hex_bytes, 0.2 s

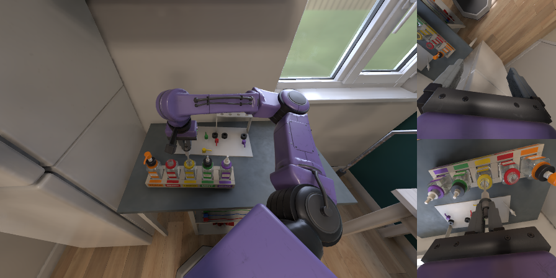R -85 402 355, 1 98 21, -100 0 2, 13. L -399 119 26, 0 100 0, -79 0 -61, 94. Base. Head -38 46. Camera 653, 0 72 69, 100 0 0

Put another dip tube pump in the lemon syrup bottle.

83C800948800800800FFE800800800800800800000800800800800800
